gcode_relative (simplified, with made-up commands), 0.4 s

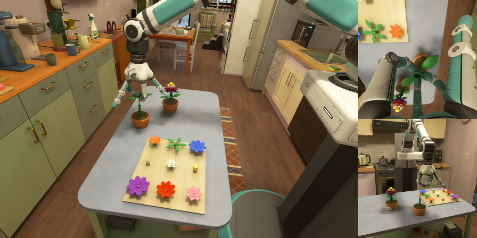R 739 20 174, 0 2 -100, 66 -75 -2, 17, tips 0 -17 133, 107 -35 135, 10 13 132, -10 14 133, -107 -35 135. Base. Camera 449 639 546, 17 -81 -57, -97 -24 6

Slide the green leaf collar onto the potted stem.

G91 G1 X23.4 Y-42.4 Z1.2 A-1.0 B0.2 C-11.9 S17.0
